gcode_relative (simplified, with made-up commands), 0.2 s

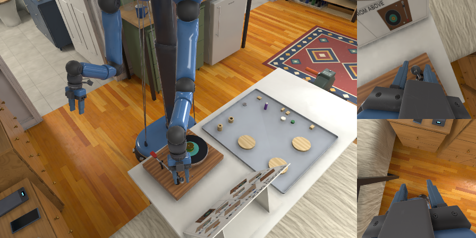R 525 -259 193, 38 -4 -92, -10 -100 0, 50. L 697 377 116, 31 15 -94, 43 -90 0, 40. Base. Camera 1210 617 1109, -62 -28 -73, -34 94 -6

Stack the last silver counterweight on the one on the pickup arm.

T2 G91 G1 X0.2 Y0.0 Z10.1
